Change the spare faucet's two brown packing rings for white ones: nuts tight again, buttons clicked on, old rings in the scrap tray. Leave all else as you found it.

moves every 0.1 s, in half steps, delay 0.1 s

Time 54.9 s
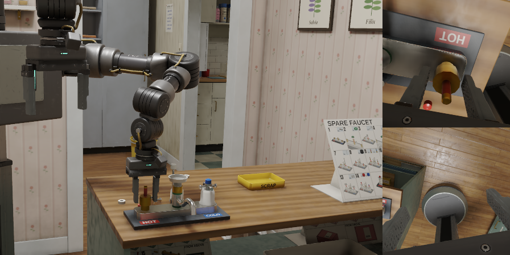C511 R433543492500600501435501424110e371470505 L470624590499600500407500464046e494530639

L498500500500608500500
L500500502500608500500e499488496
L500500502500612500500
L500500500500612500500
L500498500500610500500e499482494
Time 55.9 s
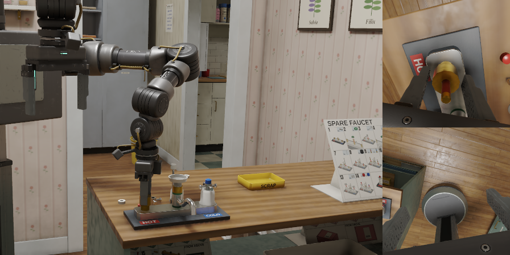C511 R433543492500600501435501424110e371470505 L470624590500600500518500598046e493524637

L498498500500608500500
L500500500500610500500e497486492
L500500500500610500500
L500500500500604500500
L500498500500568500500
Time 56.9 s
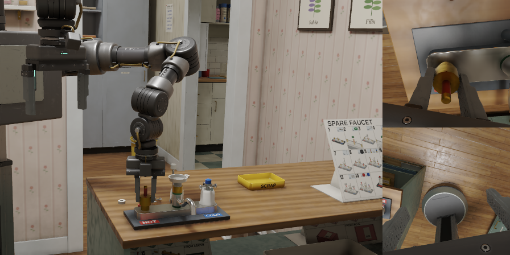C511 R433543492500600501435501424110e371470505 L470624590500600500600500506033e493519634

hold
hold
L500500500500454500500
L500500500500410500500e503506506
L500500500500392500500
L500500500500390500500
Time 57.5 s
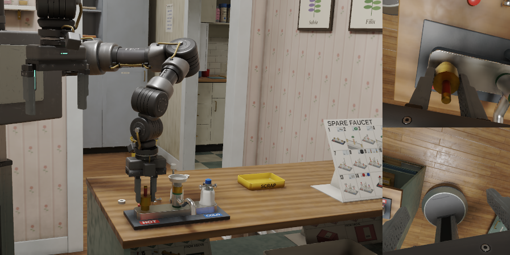C511 R433543492500600501435501424110e371470505 L470624590500600500589500545032e493520635

L500500500500388500500
L500500500500390500500e500508502
L500500500500390500500
L500500500500392500500
L500500500500390500500
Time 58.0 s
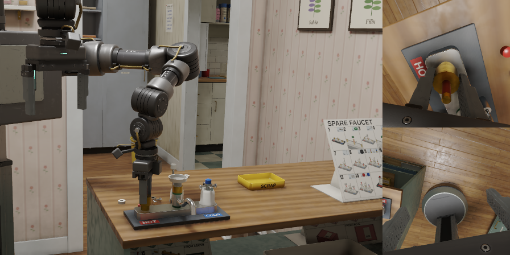C511 R433543492500600501435501424110e371470505 L470624590500600500510499600032e493523636

Re500502500 L500500500498388500500e501508506
L500498500498388500500
L500498502500390500500
L500498502500390500500
L500496502500390500500e502506504
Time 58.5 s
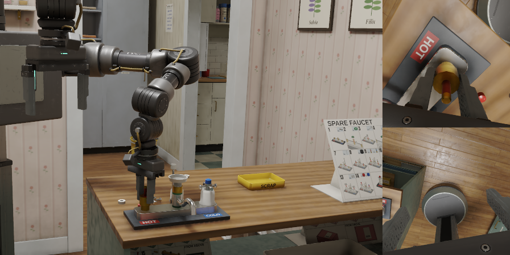C511 R433543491500600501435501424110e371470505 L470624590500600500427500569032e494527638

L500496502500392500500
L500494502500392500500
L500494502500388500500
L500494502500396500500e501504504
L500494502500434500500
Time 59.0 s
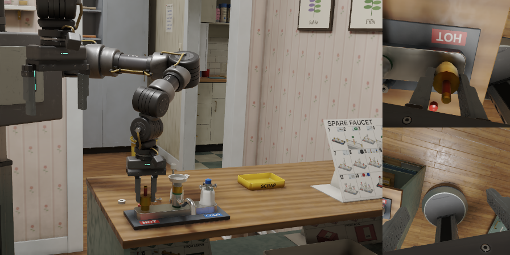C511 R433543491500600501435501424110e371471505 L470624590500600500406500466032e494530639

L498496500500476500500
L498500500500496500500
L500500500
L500496500
L500478500
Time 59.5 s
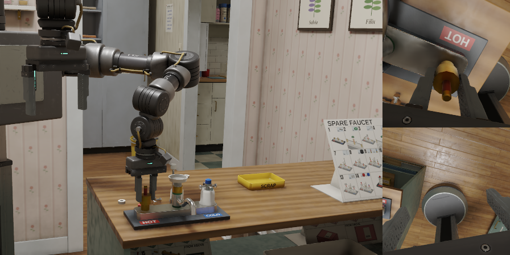C511 R433543492500600501435501424110e371470505 L470623590500600500414500448032e494530640

L500458500e500456500
L498432500e498428500
L498416502e497422508
L500422518e494426519
L501442536e496440535
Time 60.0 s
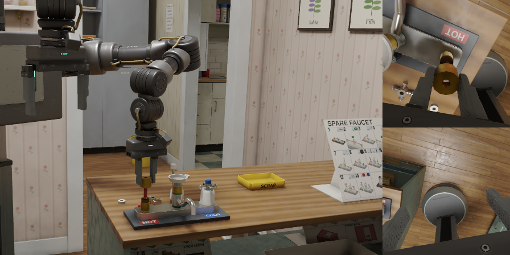C511 R433543491500600501435501424110e371471505 L470608591500600500414500448032e494517640

L502484560e503480554
L504520580e507512570
L506542592
L506548596
L504550596
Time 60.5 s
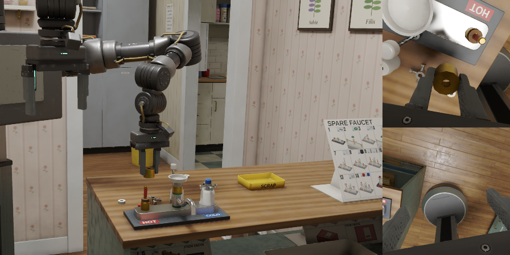C511 R433543492500600501435501424110e371470505 L471610610500600500414500448032e495513656

L502550596
L503552598
L504550596
L504550594
L503548588
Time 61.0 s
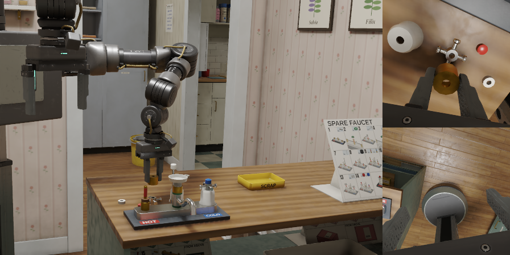C511 R433543492500600501435501424110e371470505 L472623635499600500414499449032e492525682

L503548568
L502550548
L501542522
L501532508
L500518500
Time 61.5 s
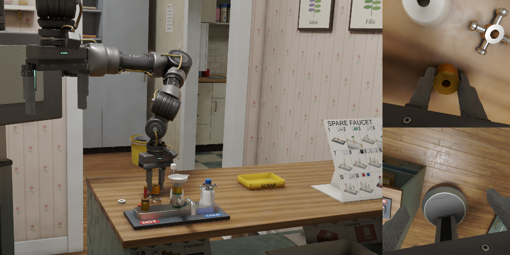C511 R433543492500600501435501424110e371470505 L473636649499600500414500448032e486532698

L500508498500500500514
hold
hold
hold
hold
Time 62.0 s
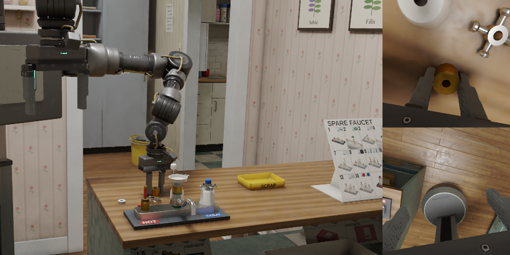C511 R433543492500600501435501424110e371470505 L473637649500600500414500448032e486533697

hold
hold
hold
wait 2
L500482502
L500462500500500500492
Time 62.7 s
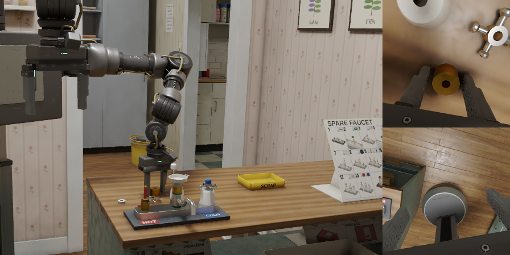C511 R433543492500600501435501424110e371470505 L473637649499600500414500448046e486534697

L498446488500502500500
L496442470
L497448442500502500500
L497458416
L496464404502502500500
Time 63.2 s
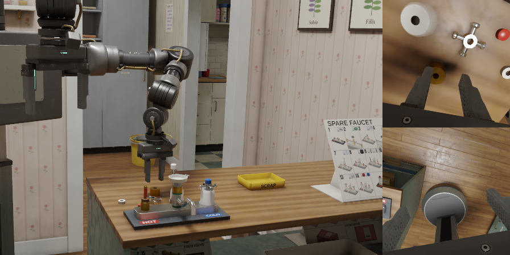C511 R433543492500600501435501424110e371470505 L472624640500600500414499450038e488528694

L496464402
L494462402500502500500
L494462402
L494464404500502500500
L496464402500502500500e501464399
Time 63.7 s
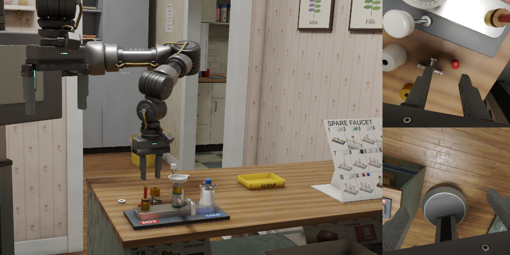C511 R433543492500600501435501424110e371470505 L471614614500600500413500451038e495522666

L496470404500502500500
L497478410
L495492432498502500500
L498500454498502500500
L499504478
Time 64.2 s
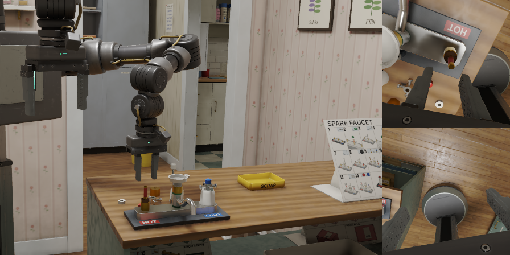C511 R433543491500600501435501424110e371470505 L470609592500600500412500452038e494516643

hold
hold
hold
L500516500
L500536500
L500554500
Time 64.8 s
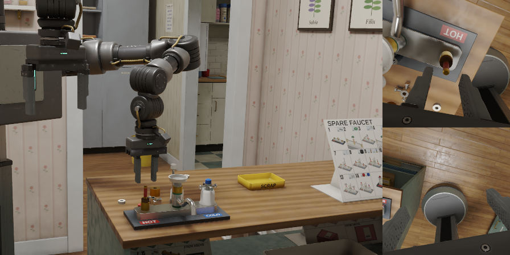C511 R433543492500600501435501424110e371470505 L470610590500600500412500453038e494517640

L500560500
L500550500
L500534500
L500518500
hold
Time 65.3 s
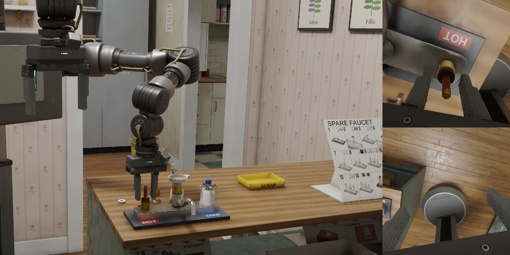C511 R433543492500600501435501424110e371470505 L470623590500600500412500453038e494527639

hold
L500500500500500500479
hold
hold
hold
hold
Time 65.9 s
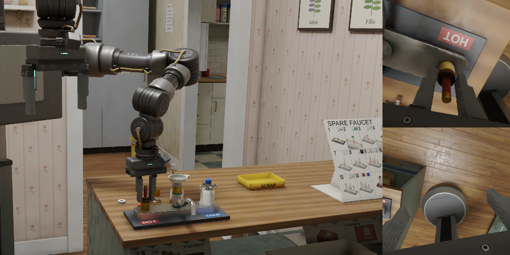C511 R433543492500600501435501424110e371470505 L470624590500600500412500453027e494528639

hold
L500500500500500500492
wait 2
L500480500e500478500
L500456500
L498430500
L499422504
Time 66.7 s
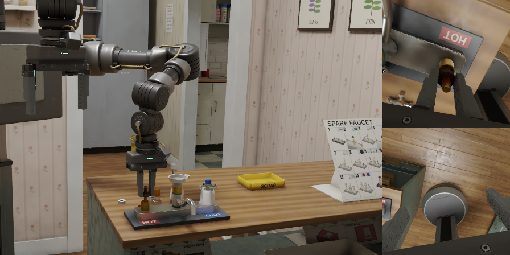C511 R433543492500600501435501424110e371470504 L470618590500600500412500453023e494524639

L502438514500494500500
L510464531498486498500e501462538
L524484559496482499500e503464570
L537496586496482499500
L547500599496482499500
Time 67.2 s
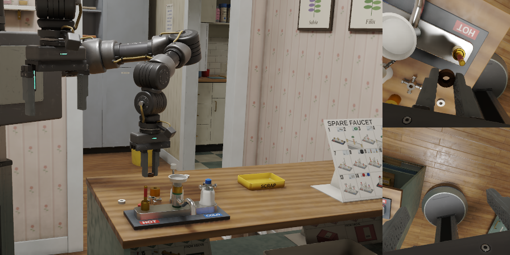C511 R433543491500600501435501424110e371470505 L473606599501600498417500444023e494513648

L555502600498482496500
L561502595498482496500
L564502591498482496500e478510612
L568504588498482496500e471510607
L570504588498482496500e468514595
